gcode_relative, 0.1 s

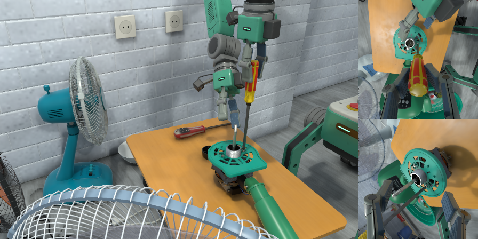R 495 -142 410, 29 64 -71, -73 -33 -60, 81. L 485 -85 554, -1 1 -100, -96 -28 1, 24. Base. Camera 936 429 788, -40 -79 -46, -89 46 0

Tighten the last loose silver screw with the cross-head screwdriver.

T2 G91 G1 X0.7 Y-0.3 Z0.0 A0.0 B-0.4 C-12.9 S0.0
